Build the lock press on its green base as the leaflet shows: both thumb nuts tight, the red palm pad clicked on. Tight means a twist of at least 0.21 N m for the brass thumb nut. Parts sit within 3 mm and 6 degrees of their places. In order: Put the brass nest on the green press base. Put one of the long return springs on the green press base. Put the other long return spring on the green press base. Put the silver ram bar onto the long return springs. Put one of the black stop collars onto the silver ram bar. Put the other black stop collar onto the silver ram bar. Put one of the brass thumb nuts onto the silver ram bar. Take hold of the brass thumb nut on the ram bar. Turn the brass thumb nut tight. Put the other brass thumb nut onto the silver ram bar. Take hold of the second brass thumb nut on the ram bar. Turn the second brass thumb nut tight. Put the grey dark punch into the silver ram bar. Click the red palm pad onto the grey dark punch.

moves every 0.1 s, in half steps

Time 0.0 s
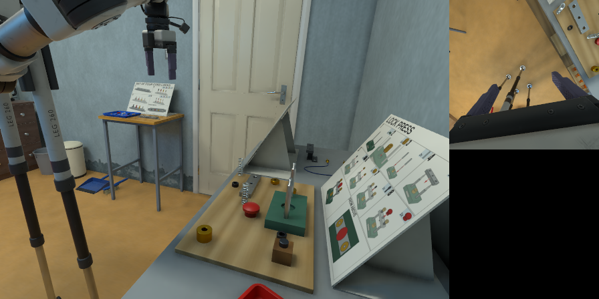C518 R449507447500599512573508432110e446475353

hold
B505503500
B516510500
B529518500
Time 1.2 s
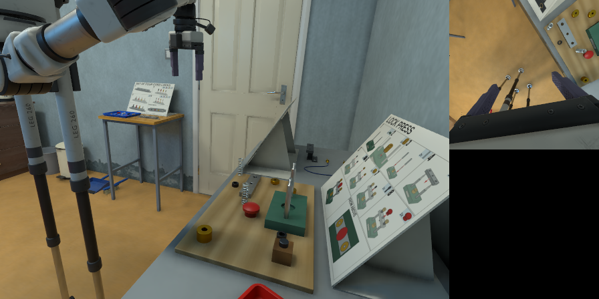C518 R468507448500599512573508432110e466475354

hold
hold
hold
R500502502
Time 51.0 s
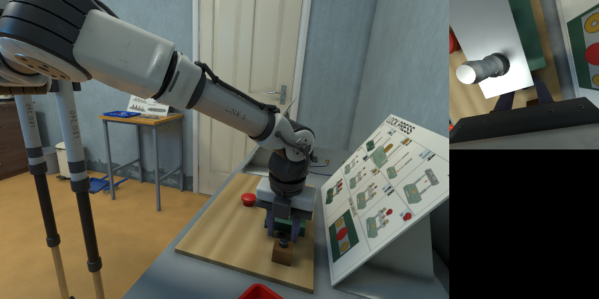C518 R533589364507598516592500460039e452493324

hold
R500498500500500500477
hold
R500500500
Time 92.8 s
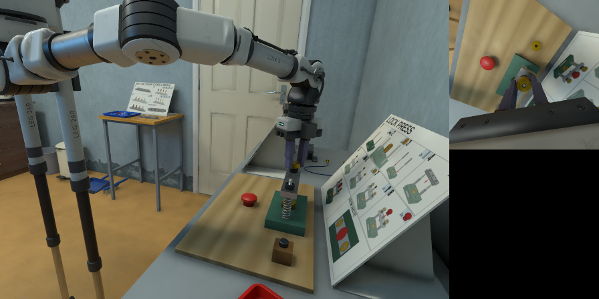C518 R547561400499600500592501539028e470487355

R502500500500512500500
R502500500500512500500
R502500500500512500500
R502500500500510500500
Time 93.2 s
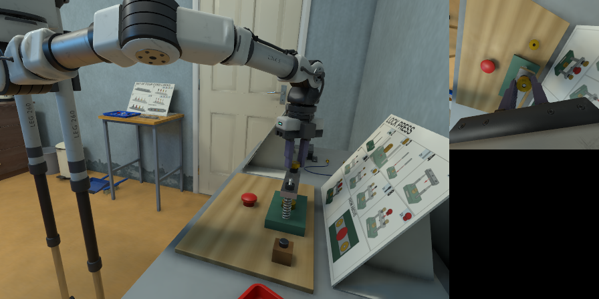C518 R547561400499600500595501531028e470487355

R502500500500510500500
R502500500500512500500
R502500500500512500500e500494504
R502500500500512500500
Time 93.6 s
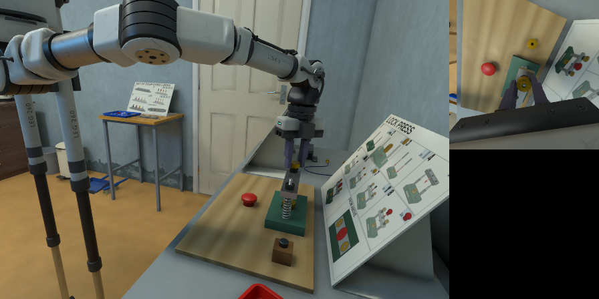C518 R547561400499600500597501523028e470487355

R502500500500512500500
R502500500500512500500
R502500500500512500500
R502500500500510500500
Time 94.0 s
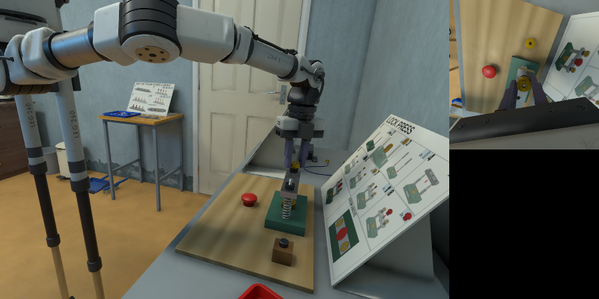C518 R547561400499600500599501515028e470486355

R502500500500510500500
R500500500500512500500
R500500500500512500500
R502500500500512500500
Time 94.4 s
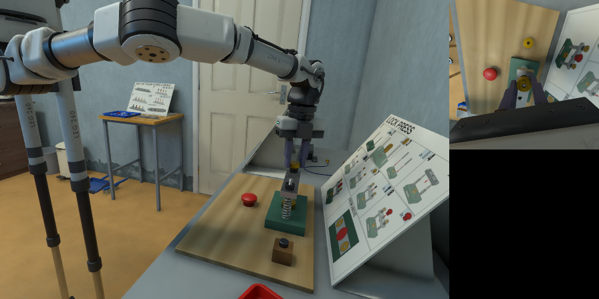C518 R547561400499600500600501507028e470486355

R502500500500512500500
R502500500500512500500
R500500500500512500500
R500500500500512500500
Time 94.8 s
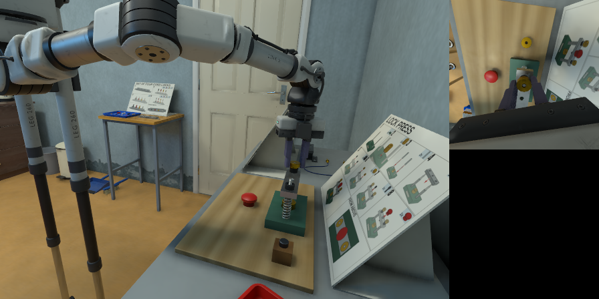C518 R547561400499600500600501500028e470486355

R500500500500514500500
R502500500500514500500e500494504
R500500500500496500500
hold
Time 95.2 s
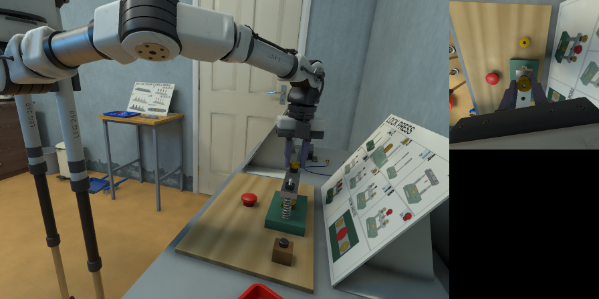C518 R547562400499600500600501495028e470485356

hold
hold
hold
R500500500500512500500
R500500500500524500500
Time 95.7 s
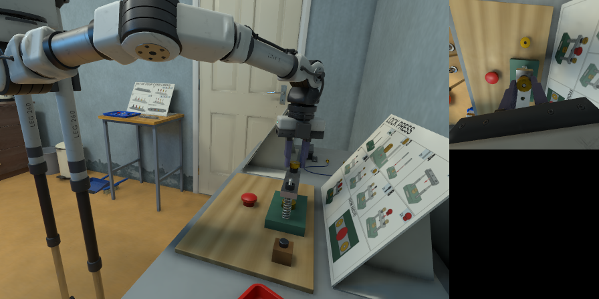C518 R547562400499600500600501494028e470485355

R500500500500520500500
hold
R500500500500504500500
hold
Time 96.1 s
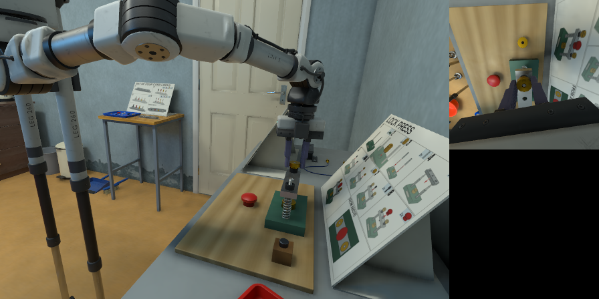C518 R547562400499600499599501486028e470485355

R500500500500502500513
hold
hold
hold
R500496500
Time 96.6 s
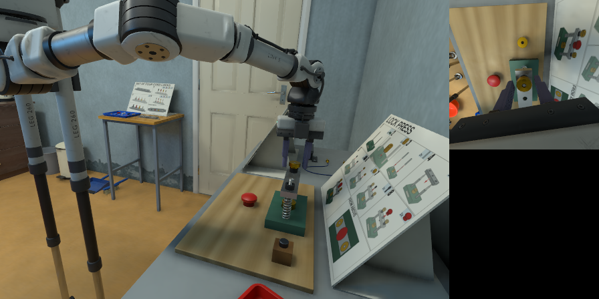C518 R547562400499600499599501485041e470485355

R500482502
R502470508
R511478536500496500500
R520502565500494500506
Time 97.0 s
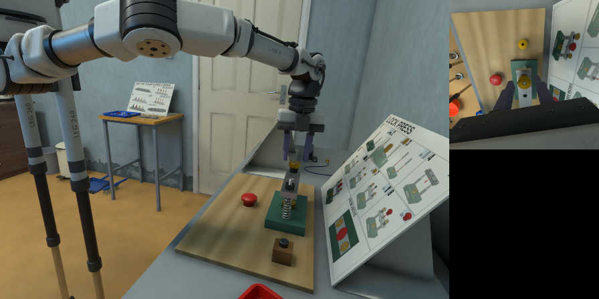C518 R547557403499600500599501486041e471484358

R524542575500490500500
R522576565500490500500e524552567
R517592543500490500500e516556551
R509590524500490498500e513552532
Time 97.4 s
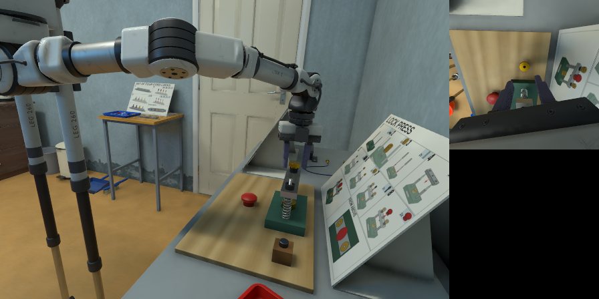C518 R551568416498600499600502492044e476494371

R504570510e508540514
R502548504500496498500e504526508
R502522500
hold
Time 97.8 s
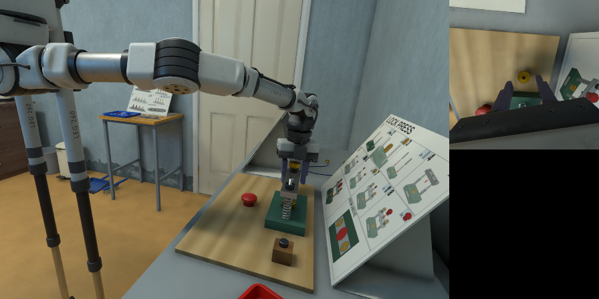C518 R552582418499600499600501497047e476501374

hold
hold
R500500500
R500506500500502500500
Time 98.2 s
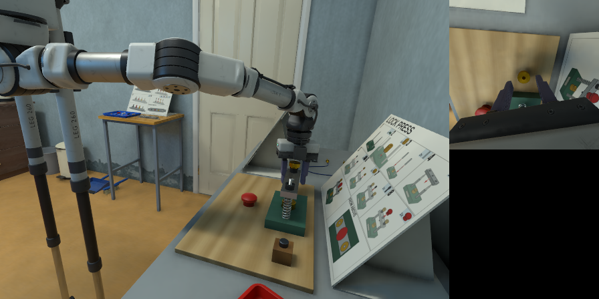C518 R552581418499600499600501497047e476500373

R500518500500506502500
R498526498500508502500
R498530498500506500500
R500528498
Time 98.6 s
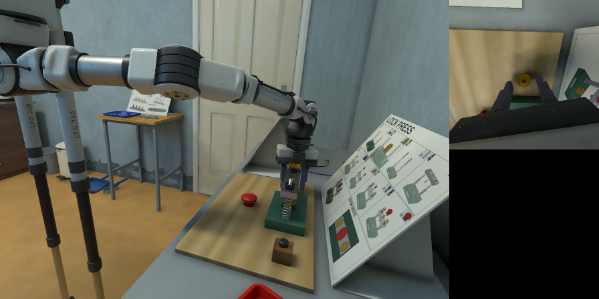C518 R552586418499600499600501492047e476503374

R500522500
R500514500
hold
hold
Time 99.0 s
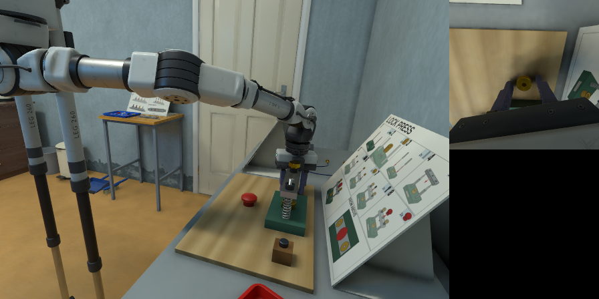C518 R552589418499600500600501492047e477505374

R500500500498500500476
hold
hold
hold
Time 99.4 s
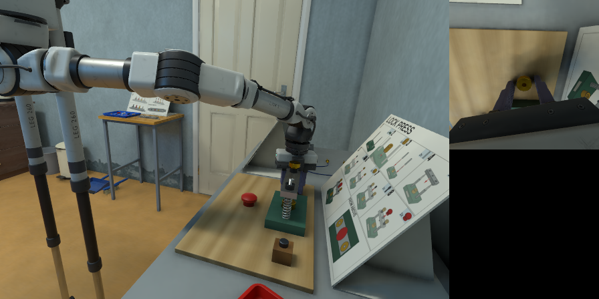C518 R552589418499600499600501492042e477505375

hold
hold
hold
R500500500502500500493
hold
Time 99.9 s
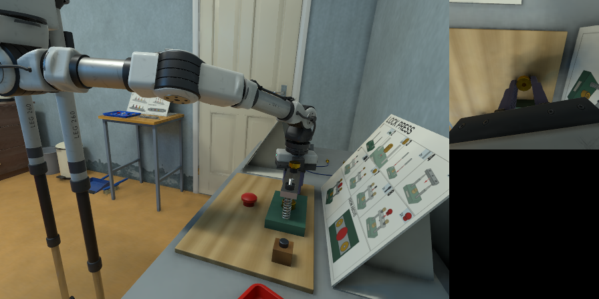C518 R552589418499600499600501492028e477505374

hold
R500482500498494500504
R500462500498484500500
R500440498500456500500e498466490
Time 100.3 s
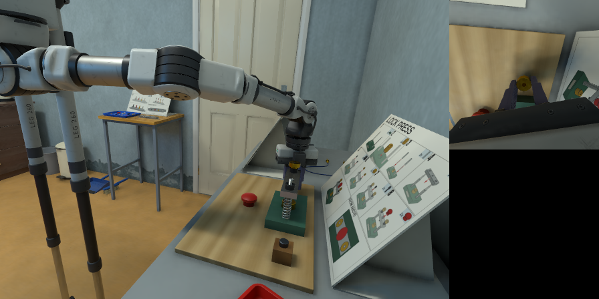C518 R552584417499600499600501501028e476503374

R498426496502430502500e494456486
R496418494500410502500
R496418490500398500500
R494422486500394500500e493462478
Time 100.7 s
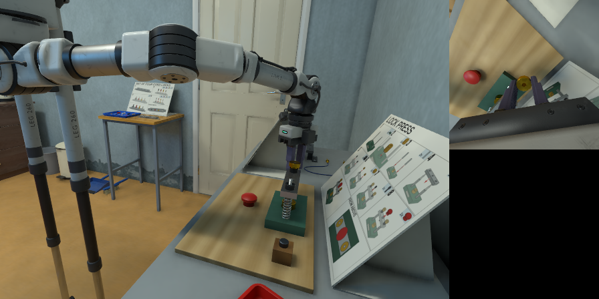C518 R551568416499600499578501563028e475495370

R493424482500394502500e491466478
R493428480500394502500e491468480
R493432478500392502500e491472480
R491434474500392500500e489472474
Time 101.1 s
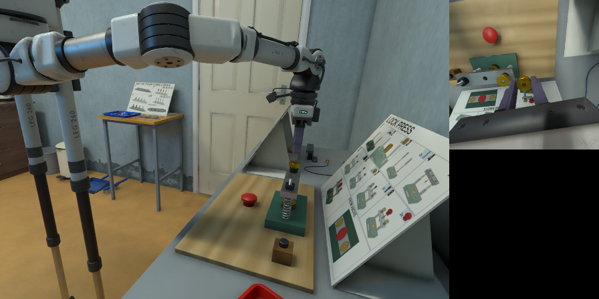C518 R550553411499600499511501599028e473488365

R489438472500392500500e487472472
R489440468500394502500e487478474
R489442466500394502500e487480474
R489446464500392500500e487480472
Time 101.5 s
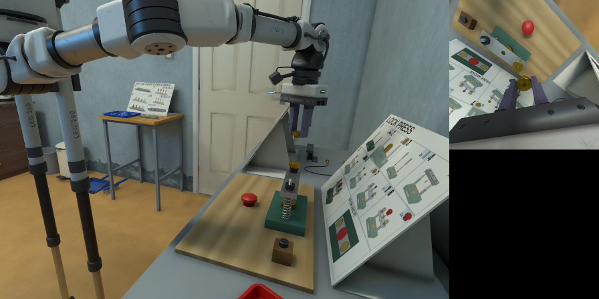C518 R548540404499600499439500579028e471483359

R487448460500392500500e485480470
R485452458500392502500e481484467
R483456453500394502500e481486465
R482464447500394500500e481490459
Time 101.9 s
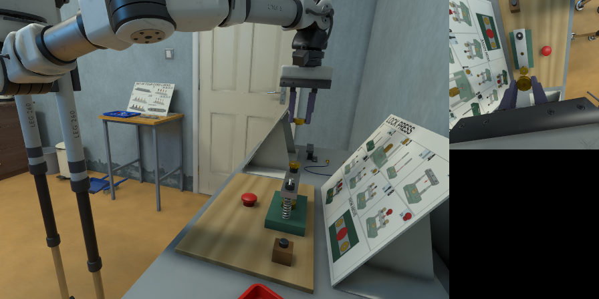C518 R545530395499600499401499514028e467479352

R480472441500392500500e477494453
R480490439500392502500e476504451
R480508437500394502500e476512449
R482532443500394502500e478522451
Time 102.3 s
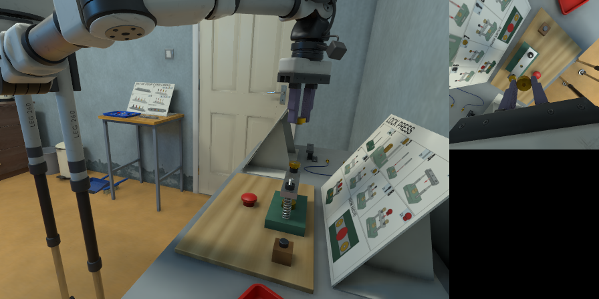C518 R541529382499600499420498440028e462480342

R484552451500392500500e481532453
R489568466500392500500e485540462
R493576474500396500500e491546470
R495578484500404502500e495544480
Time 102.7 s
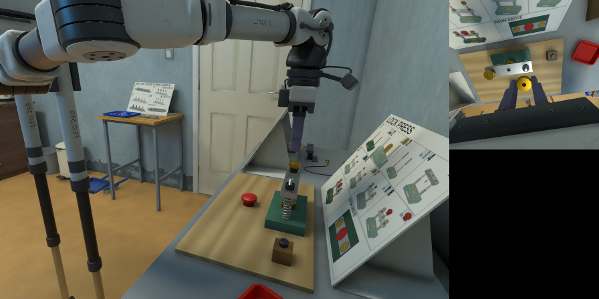C518 R538543375499600499483499401028e459488334

R496572490500416502500e496542486
R498556496500436500500e496530490
R498538498500458500500
R498518498500478500500
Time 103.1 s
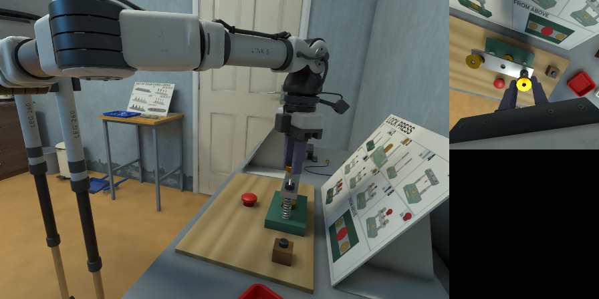C518 R538554375499600499525499403028e458494332

hold
hold
hold
R502506500
R502512500502502500500
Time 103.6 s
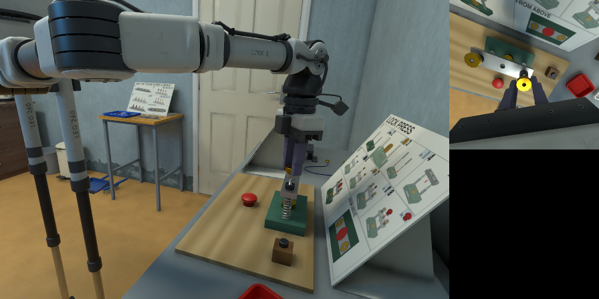C518 R538554374499600499526499403028e458495331

R500516500
R500514500
R500512500
R500510500
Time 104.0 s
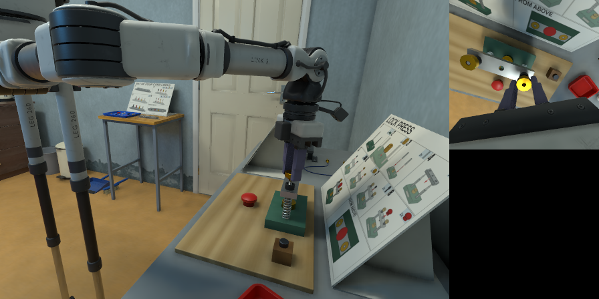C518 R538558375499600500525500403028e458497331

R500510500
R500510500
hold
R500502500500500498500
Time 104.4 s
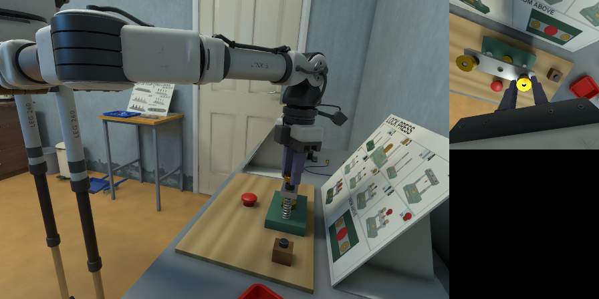C518 R538560375498600500525500403028e458498331

hold
hold
R500500500500548498500e498494498
R500500500500596498500
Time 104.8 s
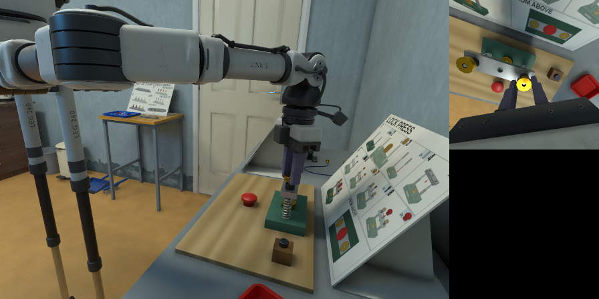C518 R538560375499600500522500403028e458498331

R500500500500618500500e502492502
R500500500500620500500
R500500500500620500500e502492502
R500500498500620500500
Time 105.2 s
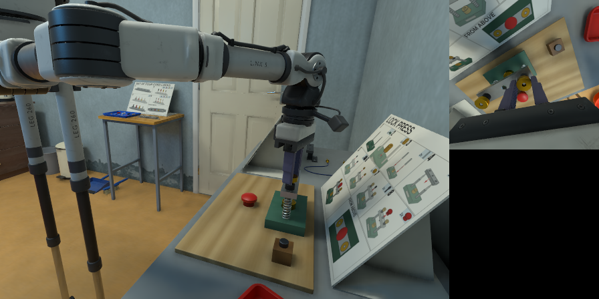C518 R538560375499600500434500425028e458497331

R500500498500620500500e502492502
R500500498500622500500
R500500498500622500500e502492502
R500500498500620500500
